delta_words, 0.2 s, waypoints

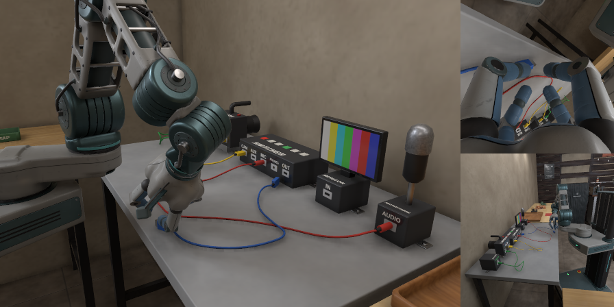R -137 328 659, -36 74 56, -23 -66 72, 34, tips 0 -26 158, 26 0 158, 0 27 157, -26 0 157. Base. Camera 391, 0 31 95, 100 0 0

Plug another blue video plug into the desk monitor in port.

R left 14 down 26 near 6 tipaway 5 tipright 4 open 1t500499500i501500500m500499500r499500500 B500500500
